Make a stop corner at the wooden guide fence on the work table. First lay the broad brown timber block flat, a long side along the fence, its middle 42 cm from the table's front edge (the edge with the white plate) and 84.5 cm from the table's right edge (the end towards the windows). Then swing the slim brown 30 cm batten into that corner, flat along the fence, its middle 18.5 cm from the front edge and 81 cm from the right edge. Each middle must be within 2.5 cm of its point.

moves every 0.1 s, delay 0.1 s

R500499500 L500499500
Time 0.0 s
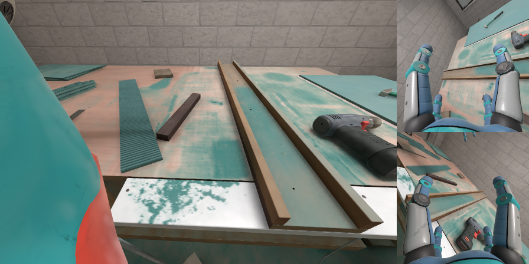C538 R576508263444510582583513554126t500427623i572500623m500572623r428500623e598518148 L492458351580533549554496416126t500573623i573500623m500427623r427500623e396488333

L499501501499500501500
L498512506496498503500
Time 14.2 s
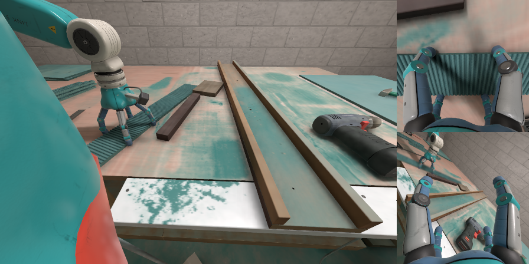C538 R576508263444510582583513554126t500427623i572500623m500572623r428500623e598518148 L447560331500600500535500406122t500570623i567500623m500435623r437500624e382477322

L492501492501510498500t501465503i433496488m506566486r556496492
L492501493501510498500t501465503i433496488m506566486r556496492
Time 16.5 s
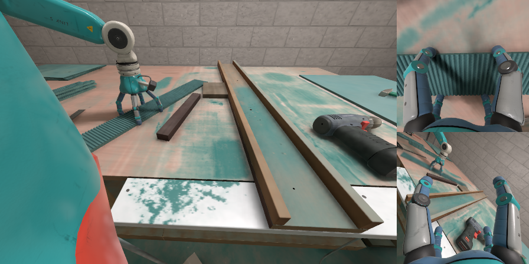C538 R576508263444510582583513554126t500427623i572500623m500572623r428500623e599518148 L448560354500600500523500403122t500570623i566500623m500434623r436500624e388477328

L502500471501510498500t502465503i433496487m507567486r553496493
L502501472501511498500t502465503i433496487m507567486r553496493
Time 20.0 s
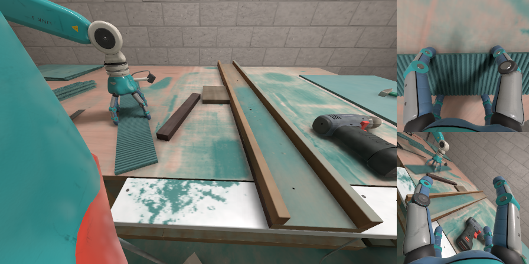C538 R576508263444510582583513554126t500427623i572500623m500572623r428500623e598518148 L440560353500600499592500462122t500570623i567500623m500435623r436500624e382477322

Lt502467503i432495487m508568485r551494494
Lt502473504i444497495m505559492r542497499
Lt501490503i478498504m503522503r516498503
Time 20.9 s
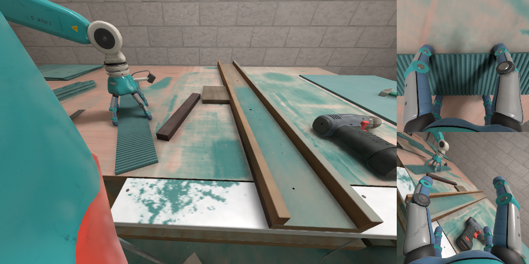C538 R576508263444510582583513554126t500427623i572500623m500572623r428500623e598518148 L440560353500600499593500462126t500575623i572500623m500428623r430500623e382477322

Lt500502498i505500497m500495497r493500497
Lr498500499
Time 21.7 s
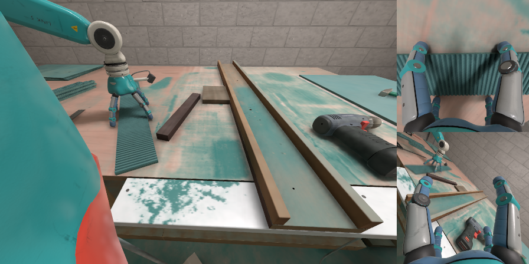C538 R576508263444510582583513554126t500427623i572500623m500572623r428500623e598518148 L440560353500600499592500462126t500578620i578500620m500422620r422500620e382477322

L513471495505499498500
L526474493507498498500
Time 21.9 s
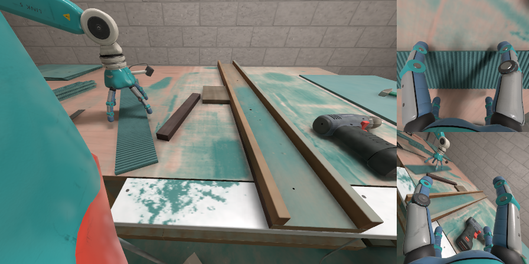C538 R576508263444510582583513554126t500427623i572500623m500572623r428500623e598518148 L441553353502600502593499463126t500578620i578500620m500422620r422500620e381473321

L537478492510497497500
L544482492512497496500
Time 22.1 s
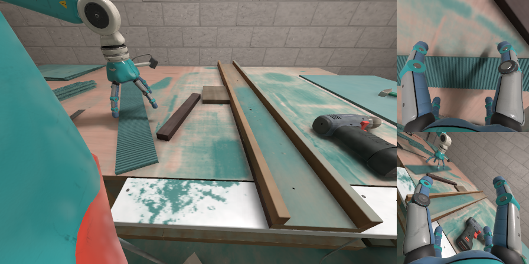C538 R576508263444510582583513554126t500427623i572500623m500572623r428500623e598518148 L448548351503600508594500465126t500578620i578500620m500422620r422500620e382471322

Re500500501 L546484491512497496500e521513521
L544485491512496496500e522531520
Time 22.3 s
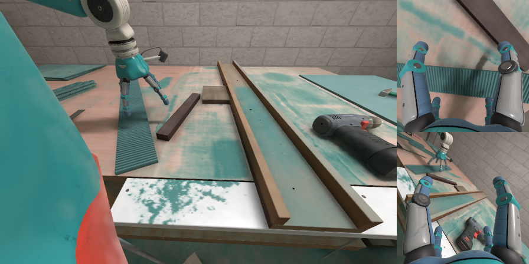C538 R576508263444510582583513554126t500427623i572500623m500572623r428500623e598518148 L458545350506598517594500466126t500578620i578500620m500422620r422500620e386470327

L541487491511497495500
L538487492510498496500
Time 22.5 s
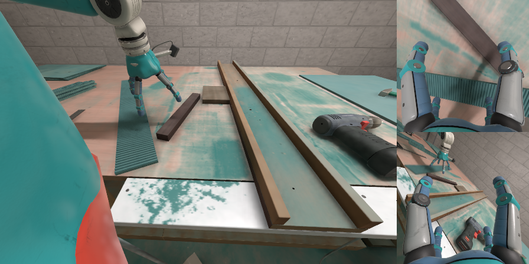C538 R576508263444510582583513554126t500427623i572500623m500572623r428500623e598518148 L468542348508596526595500469126t500578620i578500620m500422620r422500620e391476331

L532488493508498497500
L526490495507498497500
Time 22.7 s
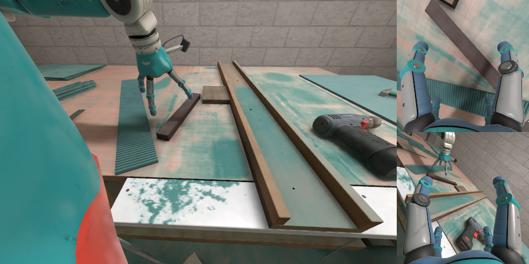C538 R576508263444510582583513554126t500427623i572500623m500572623r428500623e598518148 L476539346510594533595500470126t500578620i578500620m500422620r422500620e397484335

L515494497
hold
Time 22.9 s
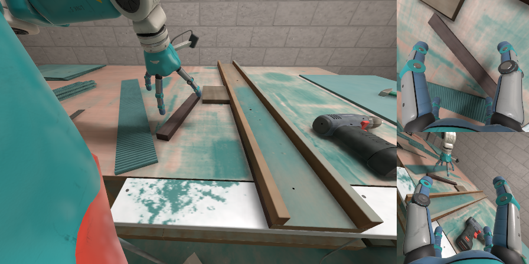C538 R576508263444510582583513554126t500427623i572500623m500572623r428500623e598518148 L481538345511592537596499472126t500578620i578500620m500422620r422500620e403490337

hold
hold
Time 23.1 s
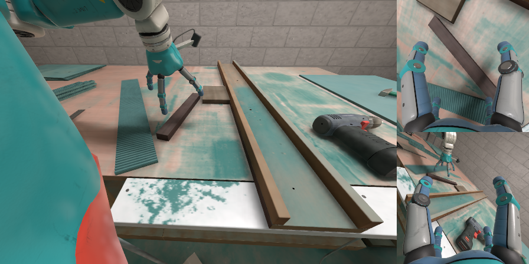C538 R576508263444510582583513554126t500427623i572500623m500572623r428500623e598518148 L482538345511592537596500472126t500578620i578500620m500422620r422500620e405491338

hold
Lt500495503i494500504m500507504r506500503
Lt500494503i494500503m500510503r509500503
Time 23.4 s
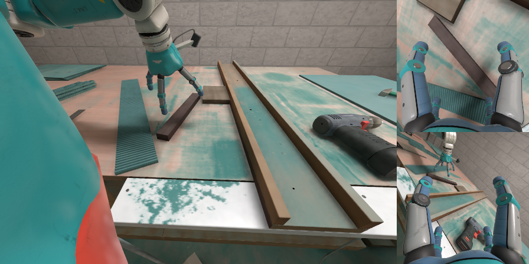C538 R576508263444510582583513554126t500427623i572500623m500572623r428500623e598518148 L482538345511592537596499472126t500578620i578500620m500422620r422500620e404491338

Lr521500507
Lt500498501r522500506
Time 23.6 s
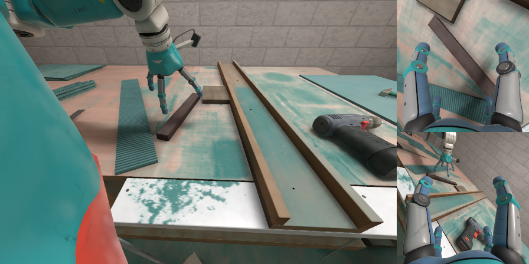C538 R576508263444510582583513554126t500427623i572500623m500572623r428500623e598518148 L482538345511592537596499472126t500576622i576500621m500425622r424500622e404491338

Lm500506500r522500504
Lm500507500r522500502
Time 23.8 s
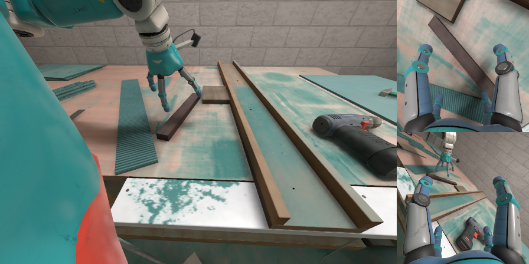C538 R576508263444510582583513554126t500427623i572500623m500572623r428500623e598518148 L482538345512592537596499472126t500573623i573500623m500432623r439500627e404491338

Lr522500500
Lr522500498
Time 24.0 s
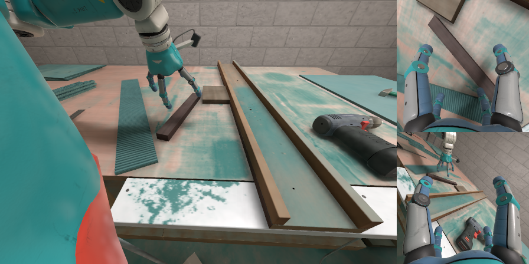C538 R576508263444510582583513554126t500427623i572500623m500572623r428500623e598518148 L482538345512592537596499472123t500573623i572500623m500436623r452500628e404491338

Lr521500496
Lr521500495
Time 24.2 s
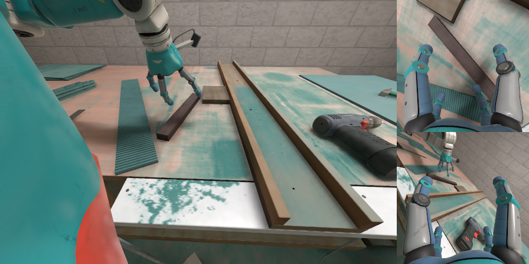C538 R576508263444510582583513554126t500427623i572500623m500572623r428500623e598518148 L482538345511592537596499472121t500573623i572500623m500439623r465500628e404491338

Lr520500493
Lr519500491
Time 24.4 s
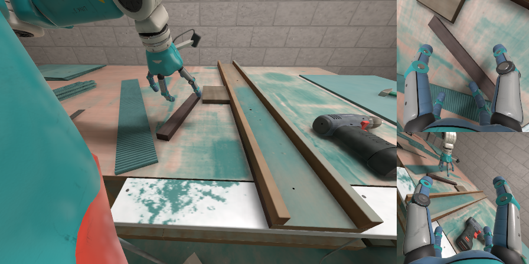C538 R576508263444510582583513554126t500427623i572500623m500572623r428500623e598518148 L482538345511592537596499472120t500573623i572500623m500439623r477500625e404491338

L500501500501500499500r518500490
L502512502505500498500r517500488
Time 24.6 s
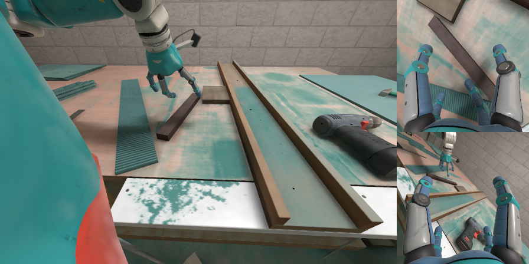C538 R576508263444510582583513554126t500427623i572500623m500572623r428500623e598518148 L482538345511592537596499472120t500573623i572500623m500439623r487500622e404491338

L504524504509500497500r516500487
L505530505511500497500r514500486
